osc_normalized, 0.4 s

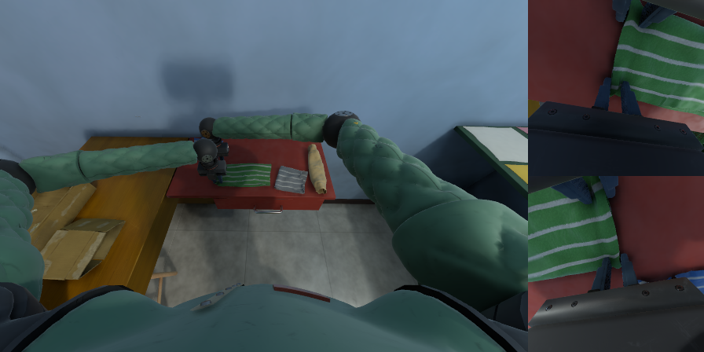R 725 222 774, -8 -2 -100, -4 100 -1, 19. L 626 218 775, 8 -1 -100, 4 -100 1, 19. Base. Head 0 52. Camera 138 5 1436, 61 0 -79, 0 -100 0

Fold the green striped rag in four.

[0.000, -0.028, 0.002, 0.246, 0.019, -0.001, 0.73, 0.005, -0.028, 0.009, 0.257, 0.015, 0.001, 0.72, 0.000, 0.000, 0.000, 0.000, 0.000]
